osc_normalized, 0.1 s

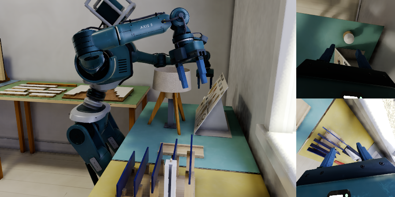R 482 -471 375, 29 -21 -93, 77 -52 36, 66. L 548 471 151, 4 3 -100, 100 -9 4, 66. Base. Camera 489 -1329 553, -17 95 -27, 98 18 1

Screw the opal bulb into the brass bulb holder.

[0.000, 0.000, 0.000, 0.000, 0.000, 0.000, -0.20, 0.020, 0.017, -0.070, -0.020, 0.015, 0.052, -0.19, 0.000, 0.000, 0.000]
